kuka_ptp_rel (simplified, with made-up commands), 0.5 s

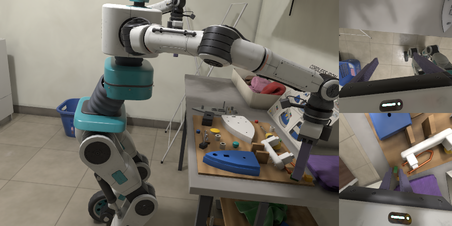R joints 102 59 -124 57 -72 74 39, 509 -547 35, 0 0 -100, 71 71 0, 24. L joints 111 85 -83 128 -71 110 -133, 300 355 211, 0 0 -100, 0 -100 0, 128. Torso joints 299. Base. Camera -32 -1151 451, 21 91 -36, 98 -19 10

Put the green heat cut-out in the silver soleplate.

R: PTP_REL {A1 -1.00, A2 -0.18, A3 0.05, A4 -0.22, A5 0.19, A6 -0.85, A7 -0.10}
R: GRIP(0.3)
